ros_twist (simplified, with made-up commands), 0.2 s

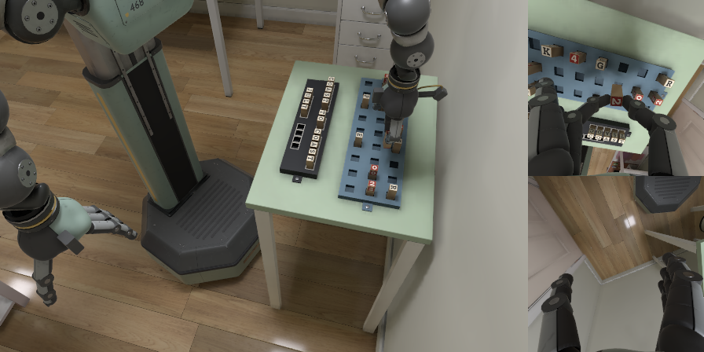R 391 -467 232, 0 0 -100, 0 100 0, 126, tips 0 -75 145, 23 74 147, 0 74 147, -23 74 147. L 636 158 101, 0 0 -100, 52 -85 0, 13, tips 0 17 144, 23 -91 139, 0 -14 146, -23 -87 141. Base. Camera 811 -484 803, -40 44 -81, 80 59 -7

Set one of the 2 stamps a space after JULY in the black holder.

right_twist: {linear: {x: 0.000, y: 0.000, z: 0.000}, angular: {x: 0.00, y: 0.00, z: 0.00}}
right_gripper: {position: 0.126}
right_thumb: {thumb_x: 0.000, thumb_y: 0.000, thumb_z: 0.000}
right_index: {index_x: 0.000, index_y: 0.000, index_z: 0.000}
right_middle: {middle_x: 0.000, middle_y: 0.000, middle_z: 0.000}
right_ring: {ring_x: 0.000, ring_y: 0.000, ring_z: 0.000}
left_twist: {linear: {x: -0.180, y: -0.016, z: 0.014}, angular: {x: 0.01, y: -0.01, z: 1.06}}
left_gripper: {position: 0.000}
left_thumb: {thumb_x: 0.000, thumb_y: 0.000, thumb_z: 0.000}
left_index: {index_x: 0.000, index_y: 0.000, index_z: 0.000}
left_middle: {middle_x: 0.000, middle_y: 0.000, middle_z: 0.000}
left_ring: {ring_x: 0.000, ring_y: 0.000, ring_z: 0.000}
cmd_vel: {linear: {x: 0.000, y: 0.000}, angular: {z: 0.00}}
